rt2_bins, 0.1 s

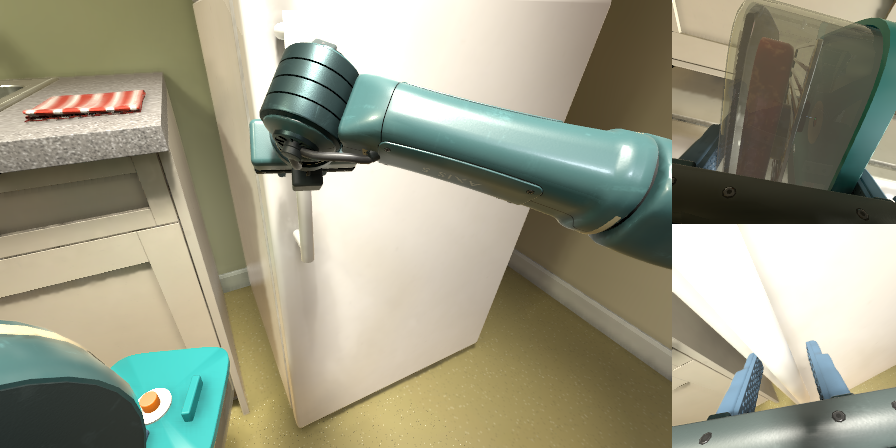R 446 271 865, 65 50 -58, 59 -81 -3, 46. L 154 374 500, 83 55 -4, 3 3 100, 87. Base. Head 27 33. Camera 109 42 1036, 74 39 -55, 46 -89 0

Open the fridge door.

0 128 128 128 128 129 128 162 128 128 128 128 128 128 67 128 128 128 128 128
